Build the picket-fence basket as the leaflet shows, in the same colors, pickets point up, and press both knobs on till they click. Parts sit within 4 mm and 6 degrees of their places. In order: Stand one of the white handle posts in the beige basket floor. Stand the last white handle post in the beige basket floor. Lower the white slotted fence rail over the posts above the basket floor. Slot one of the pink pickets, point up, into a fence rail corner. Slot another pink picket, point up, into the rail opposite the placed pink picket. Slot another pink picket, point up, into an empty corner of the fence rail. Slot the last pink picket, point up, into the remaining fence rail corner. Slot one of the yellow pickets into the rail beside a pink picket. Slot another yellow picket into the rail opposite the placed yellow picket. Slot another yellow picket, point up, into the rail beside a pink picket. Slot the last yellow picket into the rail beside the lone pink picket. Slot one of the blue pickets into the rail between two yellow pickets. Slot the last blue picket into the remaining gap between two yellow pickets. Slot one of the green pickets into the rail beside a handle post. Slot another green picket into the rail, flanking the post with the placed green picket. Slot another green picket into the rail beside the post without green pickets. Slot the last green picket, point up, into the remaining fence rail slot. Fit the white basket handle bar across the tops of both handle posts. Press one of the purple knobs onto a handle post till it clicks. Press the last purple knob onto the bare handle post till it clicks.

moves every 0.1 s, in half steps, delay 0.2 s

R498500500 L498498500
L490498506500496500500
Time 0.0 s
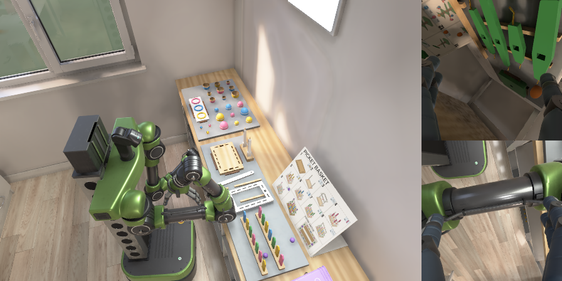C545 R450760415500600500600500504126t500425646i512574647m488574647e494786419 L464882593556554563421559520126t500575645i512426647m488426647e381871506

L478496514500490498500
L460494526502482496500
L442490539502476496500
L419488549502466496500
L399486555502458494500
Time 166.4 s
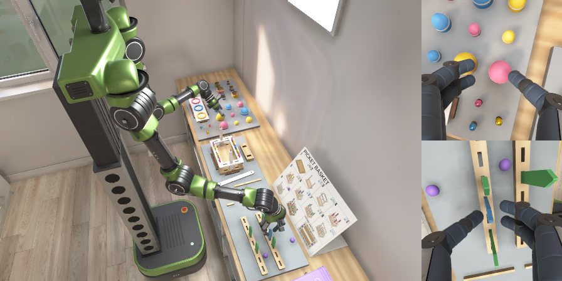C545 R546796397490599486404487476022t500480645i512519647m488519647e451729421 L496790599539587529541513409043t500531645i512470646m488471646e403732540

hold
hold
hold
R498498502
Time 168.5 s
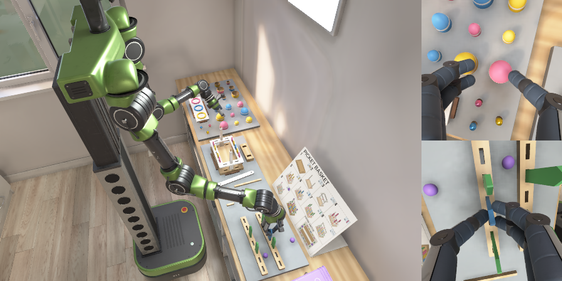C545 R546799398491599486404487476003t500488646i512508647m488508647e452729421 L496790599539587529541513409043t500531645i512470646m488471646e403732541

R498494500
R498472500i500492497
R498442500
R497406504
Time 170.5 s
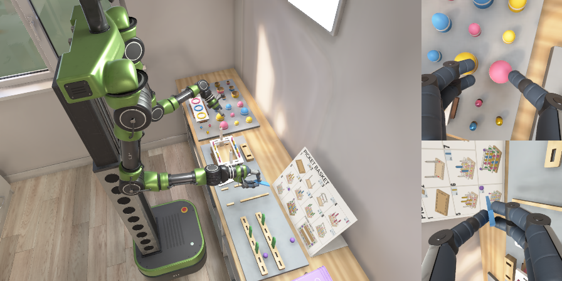C545 R534774450570571508432570476001t500489645i512508646m488508646e401729423 L496790599539587529541512409043t500531645i512470646m488471646e404732541

R431510594503512517500
R422502592501512525500
R414494590499512533500
R408486587498512540500
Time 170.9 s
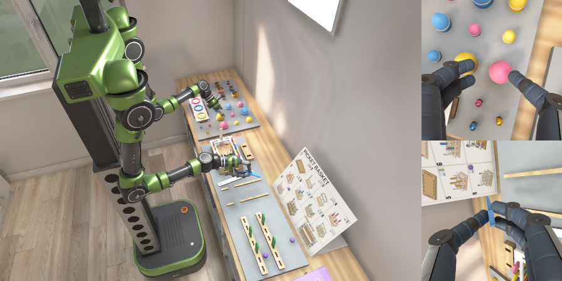C545 R524776466567574505428567483001t500489645i512508646m488508646e403729414 L496790599539587529541513409043t500531645i512470646m488471646e404732541

R404480586496510548500
R404476590494506556500
R406472597493502564500
R412470606490494569500
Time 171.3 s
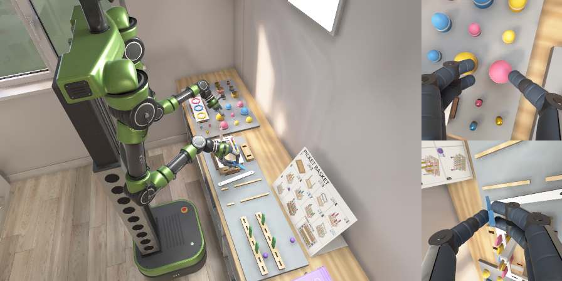C545 R509774481549587499413549488001t500489645i512508646m488508646e411730411 L496790599539587529541513409043t500531645i512470646m488471646e404732541

R422468619484488574500
R436470630481484572500
R453474639484484558500
R469494628488488538500
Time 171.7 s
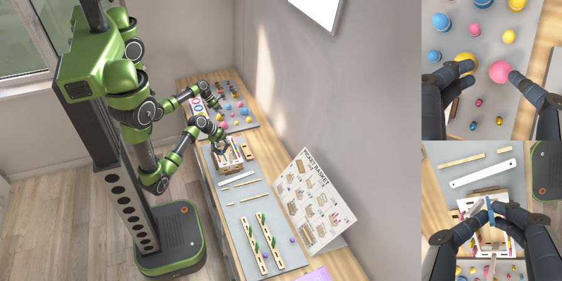C545 R493771499512599494402511483001t500489645i512508646m488508646e423733424 L496790599539587529541513409043t500531645i512470646m488471646e403732541

R480528604494494521500
R488554567
R493562533
R498550512
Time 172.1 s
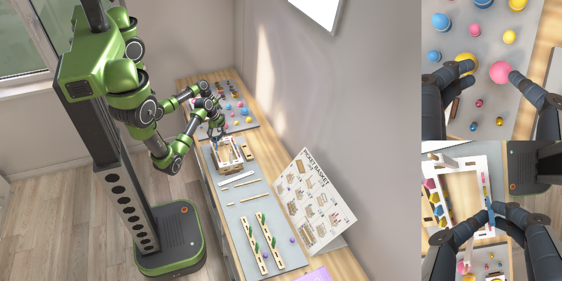C545 R487772520490598486404487476001t500489645i512508646m488508646e435730447 L496790599539588529541512409043t500531645i512470646m488471646e403732541

R500530500
hold
R500502498
hold
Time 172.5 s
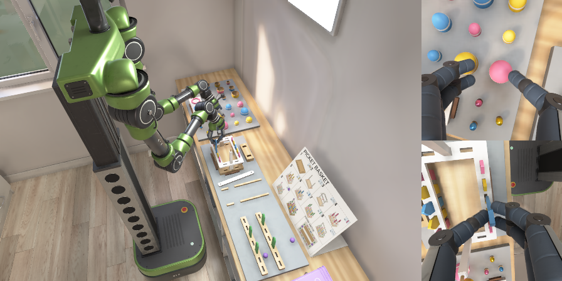C545 R486779523489598486404486476001t500489645i512508646m488508646e436730450 L496790599539587529541512409043t500531645i512470646m488471646e403732540

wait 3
R499498496
hold
R499498496
hold
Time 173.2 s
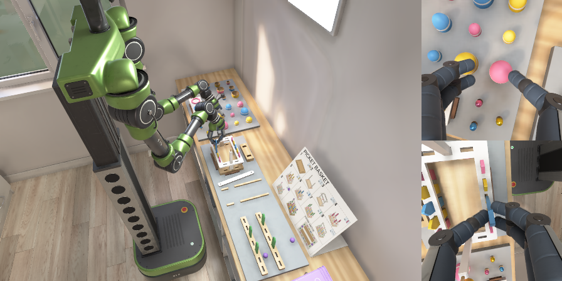C545 R487780523490599486404487476001t500489645i512508646m488508646e436730449 L496790599539587529541512409043t500531645i512470646m488471646e403732541

hold
R497504495501500496500m500493498
R497512495499500494500
R497522495
R496530497
R498544498
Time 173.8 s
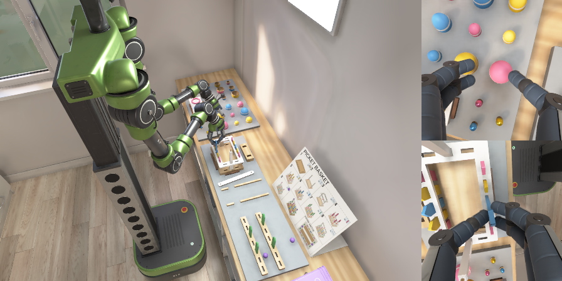C545 R486781522492599486403489476001t500489645i512508646m488508647e436730448 L496790599539587529541512409043t500531645i512470646m488471646e403732541

R498558498
R498562498
R498556498t500506498i500495498m500492497
R498542498
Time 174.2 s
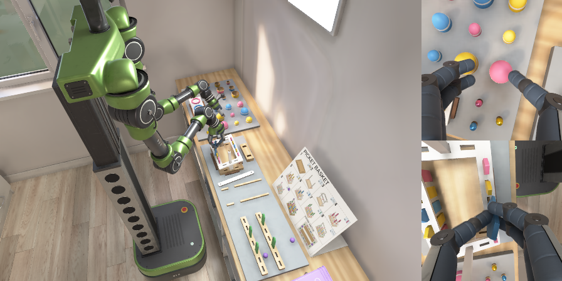C545 R486788522492599486403489476000t500493643i512503645m488508647e435730448 L496790599539587529541512409043t500531645i512470646m488471646e403732541

R498532498m500491496
R498528498
R498524498
R499518496
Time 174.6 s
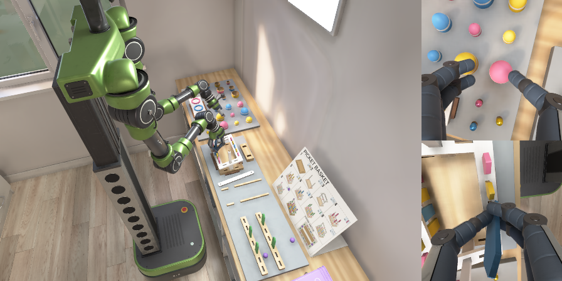C545 R486796522492599486403489476000t500493643i512502645m488508647e436730449 L496790599539587529541512409043t500531645i512470646m488471646e403732541

hold
hold
R499504496
hold
